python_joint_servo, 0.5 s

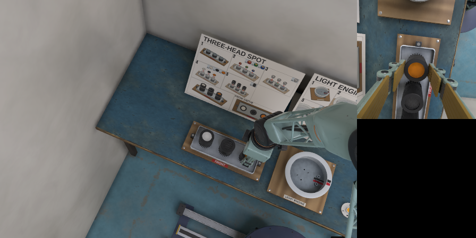R joints 42 28 134 1 18 -41, 429 -354 98, 0 0 -100, 2 100 0, 59. Torso joints 89. Base. Camera 571 40 1412, 12 -30 -95, -92 -40 1
arm.servo_j([0.728, 0.490, 2.337, 0.014, 0.315, -0.719])
arm.gripper.move(0.059)
torso.move(0.089)
base.move(0.000, 0.000, 0.000)

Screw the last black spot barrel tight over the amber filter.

arm.servo_j([0.728, 0.492, 2.337, 0.011, 0.312, -0.532])
arm.gripper.move(0.050)
